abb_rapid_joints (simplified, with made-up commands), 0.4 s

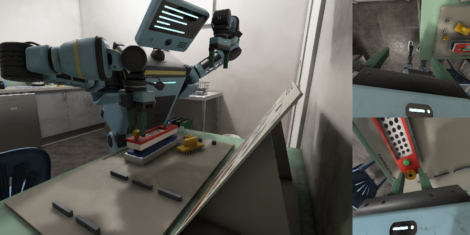R joints 144 68 -105 122 -78 92 136, 418 -321 111, 0 0 -100, 99 12 0, 36. L joints 161 41 -87 109 -49 107 -106, 371 177 322, 0 0 -100, 0 -100 0, 110. Torso joints 378. Base. Camera 897 -627 282, -69 69 -23, 70 71 2
T_ROB_R: MoveAbsJ [144.3,67.7,-105.3,122.1,-77.8,92.0,136.2], v10, fine, tool0;
T_ROB_R: g_MoveTo 36.2;
T_ROB_L: MoveAbsJ [160.6,41.3,-87.4,108.8,-49.5,106.5,-105.6], v10, fine, tool0;
T_ROB_L: g_MoveTo 110.0;
Set_torso [378.4];
Set_base [0.0,0.0,0.0];

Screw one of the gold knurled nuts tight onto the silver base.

T_ROB_R: MoveAbsJ [143.2,68.1,-104.1,122.0,-78.1,92.5,81.1], v20, fine, tool0;
T_ROB_L: MoveAbsJ [160.5,41.3,-87.4,108.8,-49.5,106.5,-105.6], v10, fine, tool0;
Set_base [-0.1,-0.1,0.0];
